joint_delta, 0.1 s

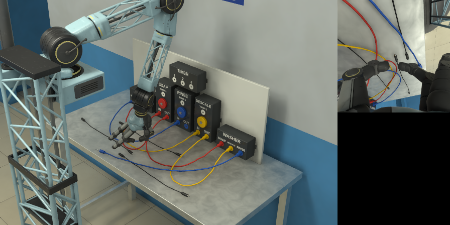R joints 14 71 2 130 -33 -22 -138, 421 -10 104, 2 23 -97, -91 40 8, 20, tips 0 -23 158, 30 123 159, 0 20 160, -30 125 157. Torso joints 903. Camera -898 -1564 1382, 62 62 -48, 71 -71 0

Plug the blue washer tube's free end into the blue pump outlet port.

R413506484520532475461499t500499500i500503497m500500500r500499500 T501
